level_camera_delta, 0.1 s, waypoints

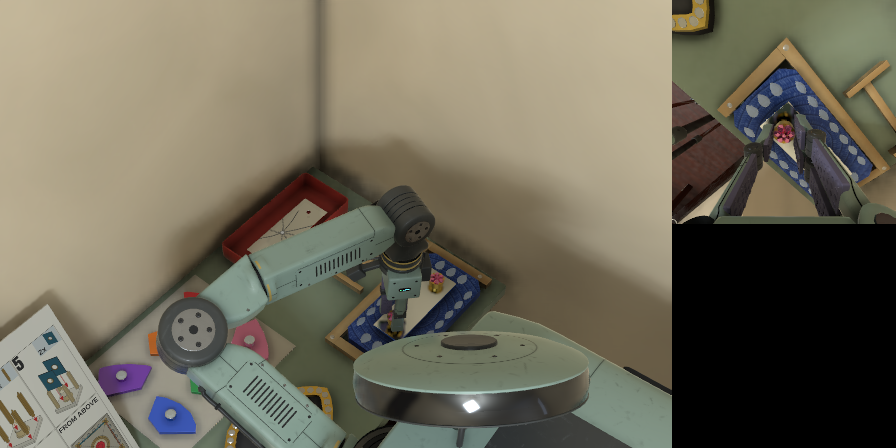R 113 1495 1080, -1 100 0, -13 0 99, 25. Base. Camera 1559, 1 76 65, 100 -1 0

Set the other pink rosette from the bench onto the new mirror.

R499504500499501500492 B500500500
